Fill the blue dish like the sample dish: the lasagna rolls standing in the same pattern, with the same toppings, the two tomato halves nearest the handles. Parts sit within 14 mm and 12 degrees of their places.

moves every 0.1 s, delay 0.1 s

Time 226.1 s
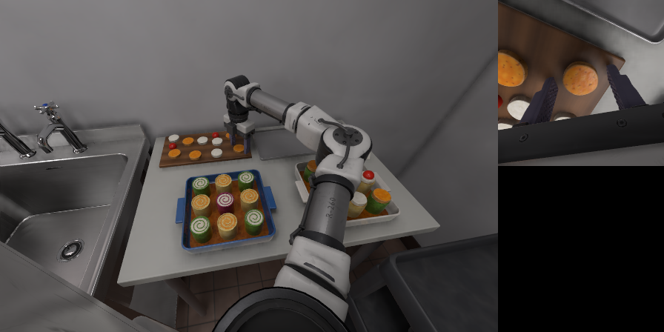C546 R491625397500600500572500430061e548569326 E522545

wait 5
R500500500500500500497
hold
hold
hold
hold
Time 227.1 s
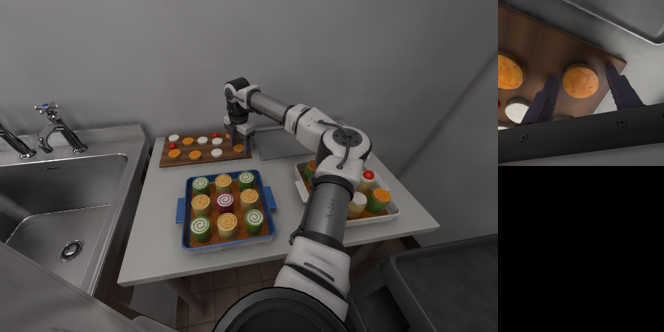C546 R491626397500600500572500430061e548570326 E522545

R500500500500500500497
hold
R500500500500500500497
hold
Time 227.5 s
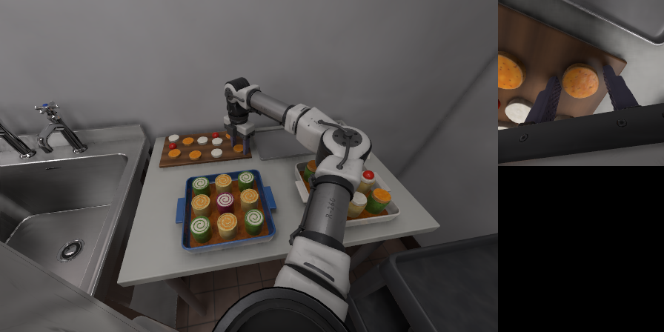C546 R491626397500600500572500430055e548570326 E522545

R500500500500500500497
hold
R500500500500500500497
hold
